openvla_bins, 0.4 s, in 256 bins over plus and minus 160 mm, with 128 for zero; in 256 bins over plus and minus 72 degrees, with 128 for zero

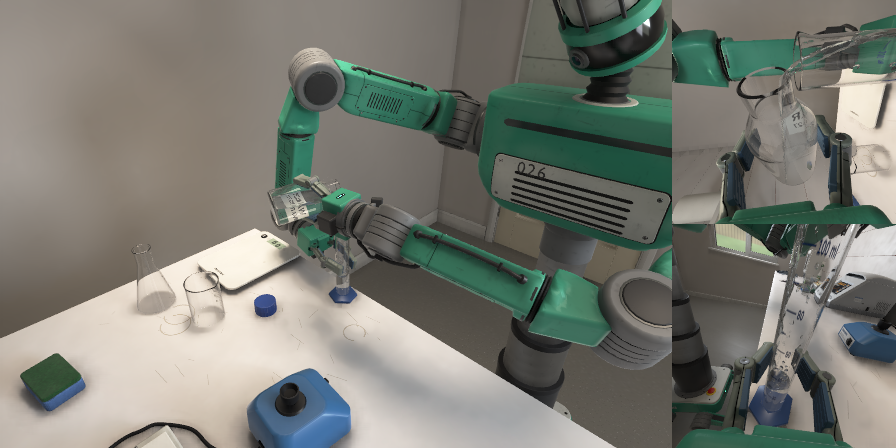R 20 90 901, 62 54 -57, -78 32 -54, 26. L -61 -50 800, -69 -30 66, 15 83 53, 66. Base. Camera 611, -2 -87 -49

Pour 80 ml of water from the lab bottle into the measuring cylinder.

128 128 128 128 128 128 42 128 126 127 127 127 130 123 128 128 128
